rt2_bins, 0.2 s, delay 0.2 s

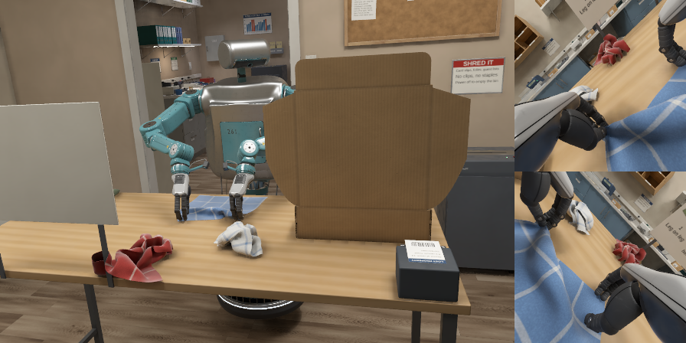R 649 -66 15, 1 0 -100, 98 20 1, 36, tips 15 21 124, 21 72 125, 4 72 125. L 659 131 20, 6 0 -100, -100 -3 -6, 0, tips 14 -49 120, 21 -56 125, 3 -54 123. Base. Camera 1922 568 536, -93 -27 -27, -26 96 -7

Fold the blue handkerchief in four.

0 127 128 128 128 128 128 185 129 135 126 128 124 127 128 126 127 128 128 128 128 128 128 255 128 128 128 128 128 128 128 128 128 128 128 128
